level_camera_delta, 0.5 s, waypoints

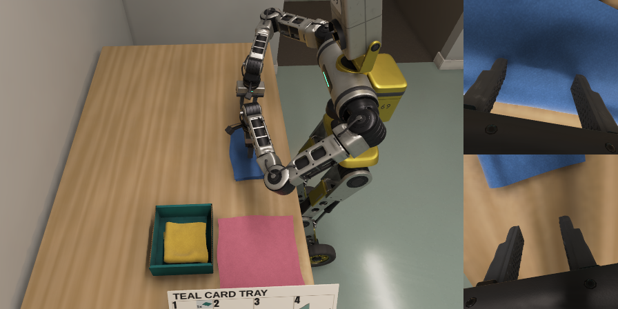R 66 1032 1063, -8 100 0, -99 -8 -6, 40. L 71 1090 883, 0 100 0, -6 0 100, 70. Base. Camera 1128, 0 79 61, 100 0 0

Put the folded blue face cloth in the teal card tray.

R500500500 L500516500 B500500500
